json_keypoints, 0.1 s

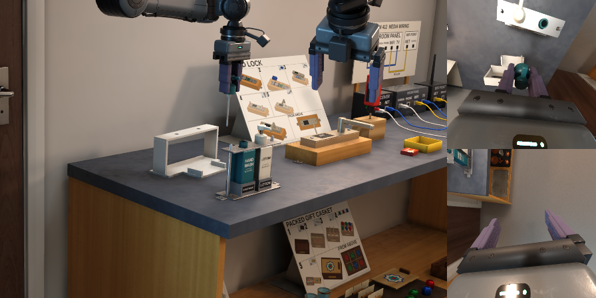R 477 -202 378, 14 41 -90, 88 -47 -8, 94. L 310 433 259, -1 1 -100, -67 -74 0, 31. Camera 204 -1480 580, 5 97 -25, 100 -4 6
{"right": {"points": [459.8, -251.3, 485.9, 426.8, -175.1, 382.3, 526.8, -229.2, 373.4]}, "left": {"points": [311.0, 432.2, 378.7, 293.1, 414.5, 258.7, 327.1, 452.4, 258.8]}}

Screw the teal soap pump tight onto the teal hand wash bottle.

{"right": {"points": [459.7, -251.3, 486.3, 426.8, -175.0, 382.6, 526.8, -229.1, 373.8]}, "left": {"points": [331.5, 381.6, 377.7, 324.6, 374.2, 257.7, 338.2, 388.9, 257.7]}}
